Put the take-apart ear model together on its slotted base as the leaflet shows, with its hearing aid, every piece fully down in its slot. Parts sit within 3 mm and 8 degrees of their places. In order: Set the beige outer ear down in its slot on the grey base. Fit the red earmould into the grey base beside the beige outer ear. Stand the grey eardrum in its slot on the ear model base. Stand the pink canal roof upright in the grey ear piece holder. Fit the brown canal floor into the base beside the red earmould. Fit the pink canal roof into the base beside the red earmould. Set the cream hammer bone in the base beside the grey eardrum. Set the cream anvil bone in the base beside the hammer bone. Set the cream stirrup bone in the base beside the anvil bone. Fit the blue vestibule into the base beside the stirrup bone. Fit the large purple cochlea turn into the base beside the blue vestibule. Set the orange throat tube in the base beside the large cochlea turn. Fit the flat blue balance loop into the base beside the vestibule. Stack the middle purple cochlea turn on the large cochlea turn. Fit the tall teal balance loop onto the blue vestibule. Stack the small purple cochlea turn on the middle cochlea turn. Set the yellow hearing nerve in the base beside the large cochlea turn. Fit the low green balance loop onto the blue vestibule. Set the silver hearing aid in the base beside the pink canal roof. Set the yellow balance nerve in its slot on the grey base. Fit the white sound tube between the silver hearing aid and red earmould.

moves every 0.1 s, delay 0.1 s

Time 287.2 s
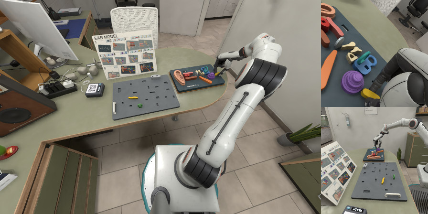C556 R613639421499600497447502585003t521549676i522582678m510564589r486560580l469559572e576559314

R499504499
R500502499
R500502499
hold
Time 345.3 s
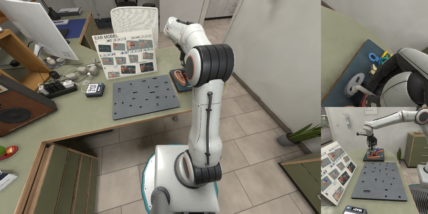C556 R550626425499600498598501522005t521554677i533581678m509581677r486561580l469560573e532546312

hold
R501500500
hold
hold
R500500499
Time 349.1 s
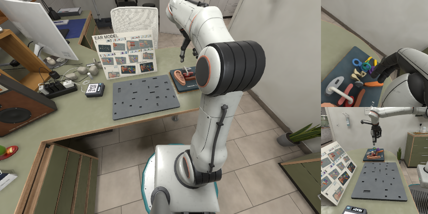C556 R550599411499600500597501524108t521502677i534631678m509631678r486557594l469555584e534536295

R500494495t500483500i500517500m500517500
Rt500486498i500513499m500515500
hold
Ri500503499
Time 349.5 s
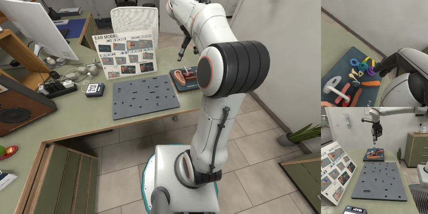C556 R550598410499600500597501524136t521486675i534647677m509648678r486557594l470555584e534536294

hold
hold
hold
hold
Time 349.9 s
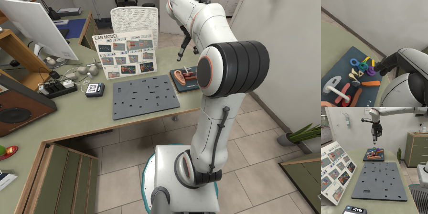C556 R550598410499600499597501524136t521485675i534648677m509649678r486557594l470555584e534536294

hold
hold
hold
hold
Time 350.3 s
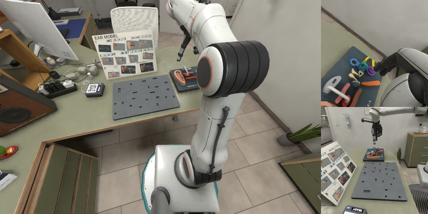C556 R550598410499600499597501524136t521485675i534648677m509649678r486557594l470555584e534536294

done
